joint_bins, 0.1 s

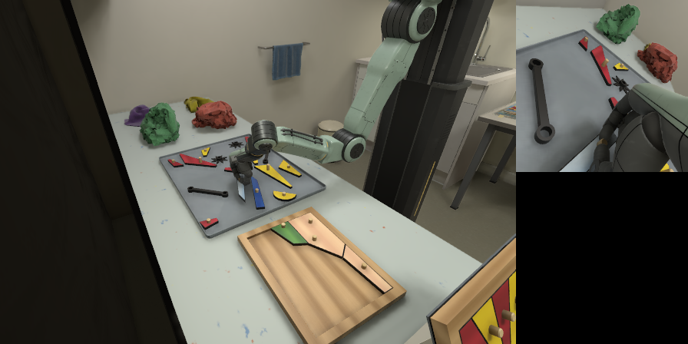R joints 6 17 97 -40 -105 70, 577 -182 23, 0 -3 -100, -1 -100 3, 0, tips 22 42 128, 25 67 130, 8 52 80, -13 49 71. Torso joints 606. Base. Camera 940 547 566, -44 -73 -53, -85 52 -2

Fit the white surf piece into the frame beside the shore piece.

128 129 131 127 125 125 0 128 128 128 128 128 128 128 128 127 128 129 126 128 128 128 128
